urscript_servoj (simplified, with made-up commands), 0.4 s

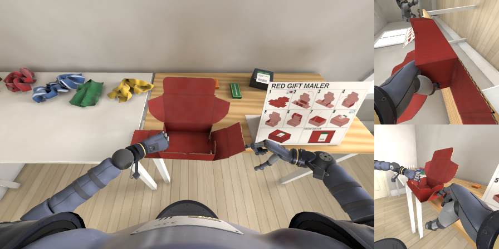R joints -26 48 8 104 124 -61 -54, 344 -262 879, -10 72 -68, 75 51 43, 57, tips 15 -2 124, 15 95 126, 6 44 74, -10 40 66, -21 39 59. L joints -1 42 -37 117 31 -20 -65, 464 111 844, 85 -6 -52, 2 100 -7, 0, tips 12 -41 124, 17 -51 125, 6 -45 62, -10 -43 56, -22 -42 51. Torso joints 730. Base. Head 0 55. Camera 121 -1 1431, 57 0 -82, 0 -100 0
right: servoj([-0.4491, 0.8428, 0.1483, 1.8122, 2.1690, -1.0649, -0.9491])
right: rq_move(104)
right: set_thumb([0.015, -0.002, 0.124])
right: set_index([0.015, 0.095, 0.126])
right: set_middle([0.006, 0.044, 0.074])
right: set_ring([-0.010, 0.040, 0.066])
right: set_little([-0.021, 0.039, 0.059])
left: servoj([-0.0178, 0.7344, -0.6434, 2.0438, 0.5353, -0.3474, -1.1396])
left: rq_move(255)
left: set_thumb([0.012, -0.041, 0.124])
left: set_index([0.017, -0.051, 0.125])
left: set_middle([0.006, -0.045, 0.062])
left: set_ring([-0.010, -0.043, 0.056])
left: set_little([-0.022, -0.042, 0.051])
set_torso([0.730])
set_base([0.000, 0.000, 0.0000])
set_head([-0.0004, 0.9594])

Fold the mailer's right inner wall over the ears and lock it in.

right: servoj([-0.2326, 0.8906, 0.0227, 1.8182, 2.1126, -1.1593, -1.0558])
right: rq_move(101)
right: set_thumb([0.015, -0.003, 0.124])
right: set_index([0.015, 0.097, 0.125])
left: servoj([-0.0141, 0.7330, -0.6553, 2.0247, 0.5380, -0.3402, -1.1455])
left: set_thumb([0.025, -0.080, 0.101])
left: set_index([0.026, -0.012, 0.100])
left: set_little([-0.021, -0.041, 0.051])
set_base([0.000, 0.000, -0.0003])
set_head([-0.0015, 0.9595])
